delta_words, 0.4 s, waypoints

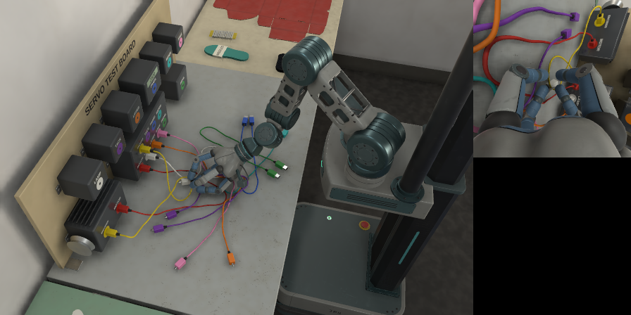R -110 1083 826, -81 54 -24, -56 -60 57, 25, tips 0 -22 156, 22 0 156, 0 21 156, -23 0 155. Base. Camera 1932, 1 76 65, 100 -1 0

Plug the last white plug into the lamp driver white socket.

R left 1 down 2 near 3 tipnear 1 close 25t500508497i488500495m500488495r512500496 B500500500
